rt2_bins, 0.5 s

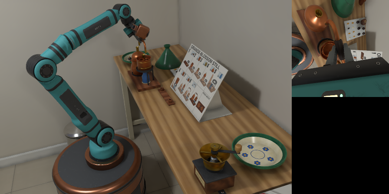R 401 201 295, 46 19 -87, 87 12 48, 20. Camera 236 -1487 872, 8 86 -50, 99 -14 -9

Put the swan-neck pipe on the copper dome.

0 122 144 121 128 128 128 235
